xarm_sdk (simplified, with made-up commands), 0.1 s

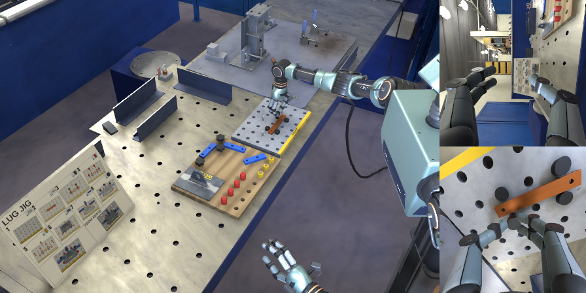R 392 -724 49, 1 0 -100, 77 64 1, 14, tips 0 -17 145, 12 14 146, -12 15 146. L 501 199 256, 65 -76 2, 5 2 -100, 55, tips 0 37 145, 12 -35 146, -12 -35 146. Base. Camera 589 884 1283, 4 -74 -67, -100 -3 -3
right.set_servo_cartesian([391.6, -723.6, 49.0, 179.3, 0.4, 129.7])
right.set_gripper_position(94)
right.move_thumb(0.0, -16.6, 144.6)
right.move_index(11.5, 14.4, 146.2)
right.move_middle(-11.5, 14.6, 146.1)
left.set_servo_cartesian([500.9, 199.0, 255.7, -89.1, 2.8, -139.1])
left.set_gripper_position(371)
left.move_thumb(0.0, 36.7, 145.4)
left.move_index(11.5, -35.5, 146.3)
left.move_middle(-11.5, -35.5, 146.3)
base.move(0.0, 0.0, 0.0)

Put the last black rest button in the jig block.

right.set_servo_cartesian([391.6, -723.8, 44.6, 179.0, 0.5, 129.7])
right.set_gripper_position(0)
right.move_thumb(0.0, -0.5, 137.6)
right.move_index(11.5, 0.5, 140.3)
right.move_middle(-11.5, 0.8, 140.2)
left.set_servo_cartesian([500.6, 198.8, 255.8, -89.1, 2.8, -139.1])
left.set_gripper_position(374)
left.move_index(11.5, -35.8, 146.3)
left.move_middle(-11.5, -35.8, 146.3)
base.move(0.0, 0.1, 0.0)
